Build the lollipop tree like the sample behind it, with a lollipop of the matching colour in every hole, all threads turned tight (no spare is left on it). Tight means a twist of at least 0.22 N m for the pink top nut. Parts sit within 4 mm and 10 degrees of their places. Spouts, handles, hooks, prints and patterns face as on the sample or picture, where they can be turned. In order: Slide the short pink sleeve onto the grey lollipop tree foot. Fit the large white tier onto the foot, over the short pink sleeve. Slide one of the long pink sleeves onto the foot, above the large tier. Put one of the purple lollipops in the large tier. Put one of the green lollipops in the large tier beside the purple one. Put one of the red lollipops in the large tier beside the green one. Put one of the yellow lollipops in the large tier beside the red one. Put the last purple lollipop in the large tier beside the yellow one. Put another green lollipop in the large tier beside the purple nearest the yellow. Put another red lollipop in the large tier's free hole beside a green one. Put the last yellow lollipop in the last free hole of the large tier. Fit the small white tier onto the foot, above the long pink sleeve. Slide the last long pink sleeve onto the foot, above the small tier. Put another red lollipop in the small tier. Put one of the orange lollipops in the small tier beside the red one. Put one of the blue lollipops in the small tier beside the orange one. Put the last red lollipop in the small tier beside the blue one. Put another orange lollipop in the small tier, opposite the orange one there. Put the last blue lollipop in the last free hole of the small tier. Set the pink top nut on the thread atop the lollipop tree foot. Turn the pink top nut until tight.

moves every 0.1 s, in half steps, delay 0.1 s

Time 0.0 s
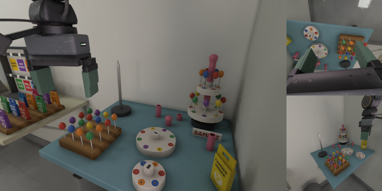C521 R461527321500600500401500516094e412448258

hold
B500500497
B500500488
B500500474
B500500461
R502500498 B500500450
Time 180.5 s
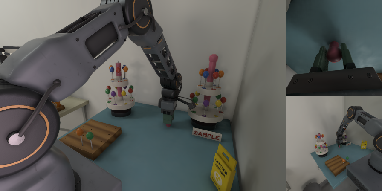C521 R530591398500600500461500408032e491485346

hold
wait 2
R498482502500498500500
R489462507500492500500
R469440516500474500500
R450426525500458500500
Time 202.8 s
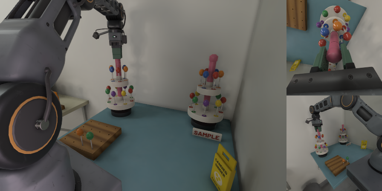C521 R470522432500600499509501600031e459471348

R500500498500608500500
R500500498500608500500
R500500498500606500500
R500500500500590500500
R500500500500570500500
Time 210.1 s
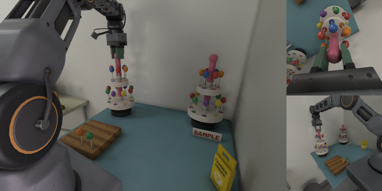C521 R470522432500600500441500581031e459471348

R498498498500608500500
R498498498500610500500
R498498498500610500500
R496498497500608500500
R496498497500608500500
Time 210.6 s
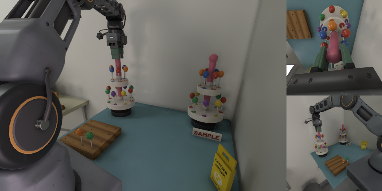C521 R470522432500600500538500592031e459471348

R498498498500608500500
R498498500500604500500
R498498500500590500500
R498498500500570500500
R498498500500540500500
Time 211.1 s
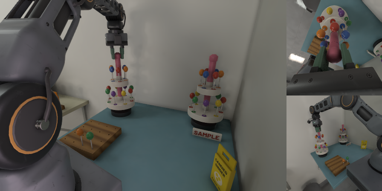C521 R470523432500600499596500526031e459471348

hold
hold
hold
R498498500500472500510
R498498500500442500500
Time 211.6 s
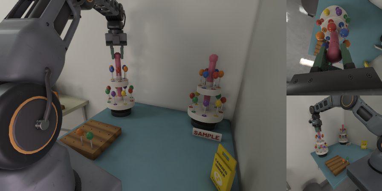C521 R470523432500600499599500517031e458471348

R498498500500416500500
R498498500500400500500
R500500500500392500500
R502500500500392500500
R500500498500392500500
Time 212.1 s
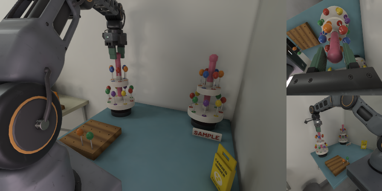C521 R469522432500600500552500585041e458471348

R500500498500392500500
R500500500500392500500
R500500500500392500500
R500500500500392500500
R500500500500390500500
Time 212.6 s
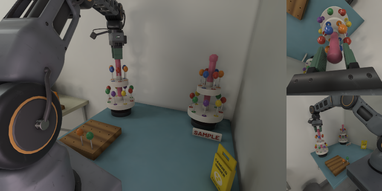C521 R469522432500600500455500590041e458470348

R502500500500392500500
R502500500498392500500
R500500500500392500500
R498500500500392500500
R500500500500392500500
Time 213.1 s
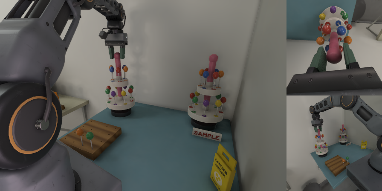C521 R469522432499600500400499510041e459471348

R500500500500392500500
R500500500500392500500
R500498498500392500500
R500500500500392500500
R500500500500392500500
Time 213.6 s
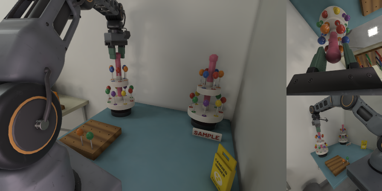C521 R469522432499600499439499421041e459471348

R500500500502390500500
R500500500502390500500
R502500500500392500500
R502500500500392500500
R500500500500392500500
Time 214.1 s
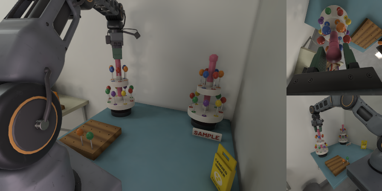C521 R469522432499600499535500406041e459471348

R500500498500396500479
R500500500500410500500
R500500500500430500500
R500500500500460500500
hold
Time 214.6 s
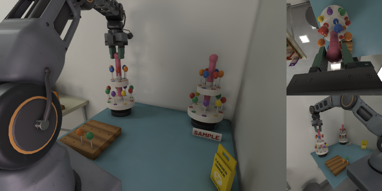C521 R469522432500600499592500461032e459471348

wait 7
R500500502
hold
hold
R500500502502526500500
R500500502502556500500
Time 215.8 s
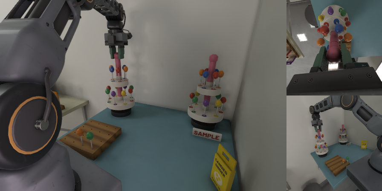C521 R469522432500600499593500463031e459471348

R500500502500582500500
R500500502500600500500
R500500500500608500500
R500500500500608500500
R500500500500608500500
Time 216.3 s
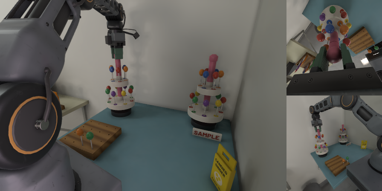C521 R469522432500600499541500409031e458471348

R500500500500608500500
R500500498500608500500
R500500498500608500500
R500500498500608500500
R500502498500608500500
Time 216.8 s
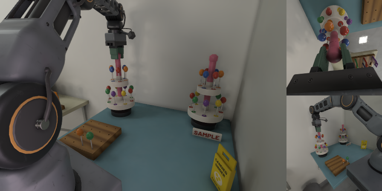C521 R469522432500600500444500417031e458471348

R500502498500610500500
R500502498500610500500
R500502498500608500500
R499502496500608500500
R499502496500608500500
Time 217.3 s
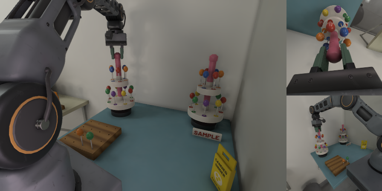C521 R470523432500600500400500503031e459471348

R498502498500608502500
R498502498498608502500
R498502498500610502500
R500500500500490500500
hold
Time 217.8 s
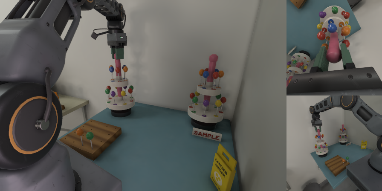C521 R470523432500600500449500586032e459471348

hold
hold
hold
R500500500500506500500
R500500500500512500500
R500500500500512500500
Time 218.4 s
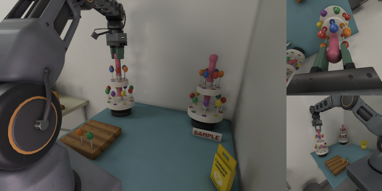C521 R470523432500600500431500572031e459471348

hold
hold
R500500502500504500515
hold
hold
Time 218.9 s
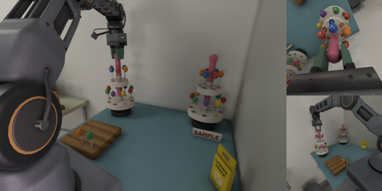C521 R470523432500600500435500576031e459471348

hold
hold
hold
R500496498500500500514
R500478498
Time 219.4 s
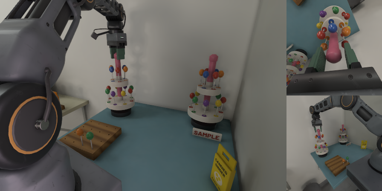C521 R470523432500600500435500576050e459471348

R500456498
R497434490
R495424477
R489432448
R486450425
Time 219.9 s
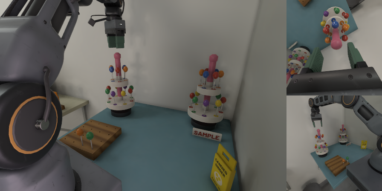C521 R469508429500600500435500576060e458469346

R486466427
R489480448
R495492475
hold
R500500500
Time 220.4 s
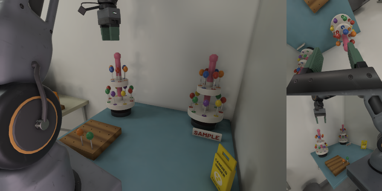C521 R466501415500600500435500576060e456457331

hold
hold
hold
hold
hold
